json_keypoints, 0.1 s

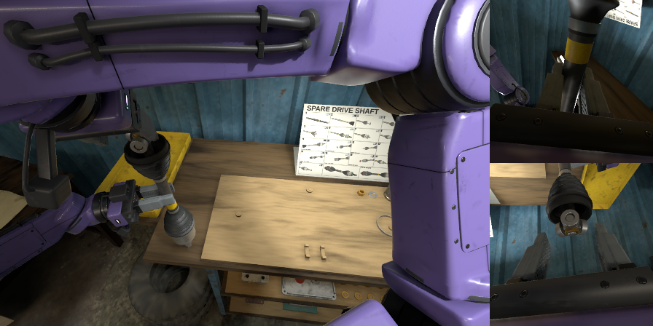R 445 30 510, 60 -16 -78, 24 97 -2, 60. L 491 10 290, -16 -99 2, 99 -16 1, 25. Base. Head -23 45. Camera 126 -31 714, 65 -28 -71, -40 -92 0
{"right": {"points": [372.6, 49.5, 603.5, 435.5, -9.3, 510.8, 454.4, 68.6, 508.9]}, "left": {"points": [510.1, 128.5, 287.8, 513.4, 6.5, 289.7, 469.3, 13.5, 289.5]}, "base": [0.0, 0.0, 0.000], "head": [-0.409, 0.785]}

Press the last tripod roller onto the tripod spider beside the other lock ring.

{"right": {"points": [367.6, 28.5, 633.1, 443.0, -12.3, 540.0, 433.8, 67.1, 532.4]}, "left": {"points": [509.6, 128.1, 289.3, 507.9, 6.8, 291.4, 473.8, 12.2, 291.2]}, "head": [-0.407, 0.785]}
